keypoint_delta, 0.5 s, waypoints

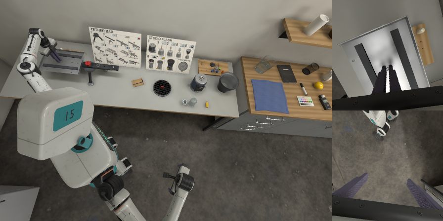R 175 965 -65, 0 100 0, 43 0 90, 128. L -736 1077 799, 0 100 0, 28 0 96, 9. Base. Camera 1218, 12 93 35, 99 -12 0

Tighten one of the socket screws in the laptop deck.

R500500500 L500500499503500489497500511 B500500500
